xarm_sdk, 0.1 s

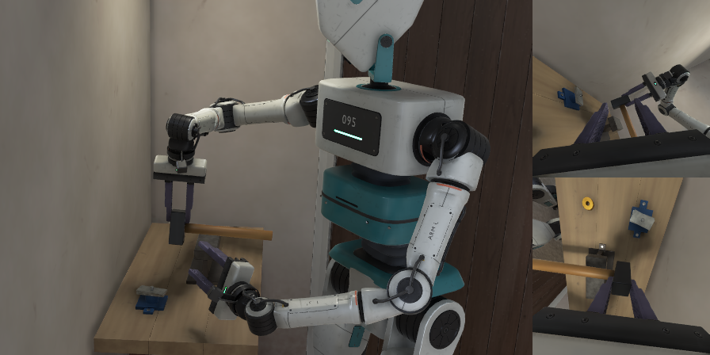R 392 -375 923, -7 -22 -97, 85 -52 5, 38. L 445 -141 901, 5 -99 11, -29 9 95, 60. Base. Camera 1114 1181 1533, -52 -81 -28, -85 53 4
right.set_servo_cartesian([391.7, -374.8, 923.1, 176.8, 13.0, 57.7])
right.set_gripper_position(250)
left.set_servo_cartesian([445.4, -140.5, 900.7, 83.3, -16.5, 4.6])
left.set_gripper_position(401)
base.move(0.0, 0.0, 0.0)

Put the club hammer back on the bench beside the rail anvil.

right.set_servo_cartesian([392.9, -373.9, 928.3, 177.5, 13.5, 66.6])
right.set_gripper_position(171)
left.set_servo_cartesian([470.1, -96.4, 909.1, 79.7, -13.1, 7.0])
base.move(-0.1, 0.0, 0.0)
